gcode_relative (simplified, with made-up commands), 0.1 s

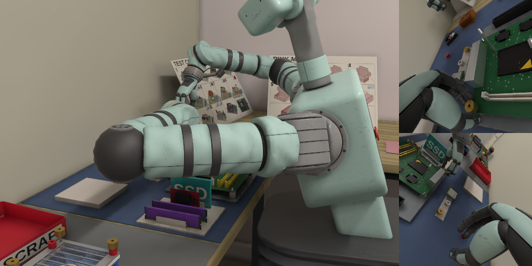R 508 -280 131, 0 0 -100, 34 94 -1, 25, tips 12 20 104, 20 58 106, 5 58 106. L 447 9 37, -1 0 -100, -60 80 0, 22, tips 13 -22 104, 20 -57 106, 5 -57 105. Base. Camera 82 979 449, 28 -92 -27, -96 -29 0

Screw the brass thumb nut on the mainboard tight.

T1 G91 G1 X0.0 Y0.0 Z0.0 A0.0 B0.0 C0.0 S25.6
T2 G91 G1 X-0.7 Y-0.7 Z0.4 A-0.1 B0.1 C9.1 S22.4
